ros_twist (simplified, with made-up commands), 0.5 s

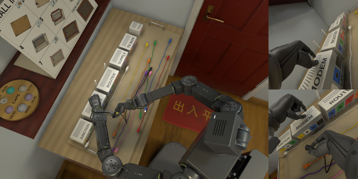R 567 101 95, -2 91 -42, 83 -22 -52, 3, tips 13 28 105, 13 49 106, 5 38 53, -9 36 47, -18 35 43. L 717 105 123, 39 -24 -89, -75 48 -46, 4, tips 13 -27 104, 13 -51 106, 5 -37 63, -8 -34 55, -18 -33 50. Base. Camera 238 367 1397, 25 -33 -91, -76 -65 3

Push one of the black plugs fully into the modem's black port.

right_twist: {linear: {x: 0.058, y: -0.062, z: -0.016}, angular: {x: 0.13, y: 0.36, z: -0.58}}
right_gripper: {position: 0.000}
right_thumb: {thumb_x: 0.000, thumb_y: 0.000, thumb_z: 0.000}
right_index: {index_x: 0.000, index_y: 0.000, index_z: 0.000}
right_middle: {middle_x: 0.000, middle_y: 0.000, middle_z: 0.000}
right_ring: {ring_x: 0.000, ring_y: 0.000, ring_z: 0.000}
right_little: {little_x: 0.000, little_y: 0.000, little_z: 0.000}
left_twist: {linear: {x: 0.000, y: -0.001, z: -0.036}, angular: {x: -0.01, y: 0.00, z: 0.00}}
left_gripper: {position: 0.004}
left_thumb: {thumb_x: 0.000, thumb_y: 0.000, thumb_z: 0.000}
left_index: {index_x: 0.000, index_y: 0.000, index_z: 0.000}
left_middle: {middle_x: 0.000, middle_y: 0.000, middle_z: 0.000}
left_ring: {ring_x: 0.000, ring_y: 0.000, ring_z: 0.000}
left_little: {little_x: 0.000, little_y: 0.000, little_z: 0.000}
cmd_vel: {linear: {x: 0.000, y: 0.001}, angular: {z: 0.001}}
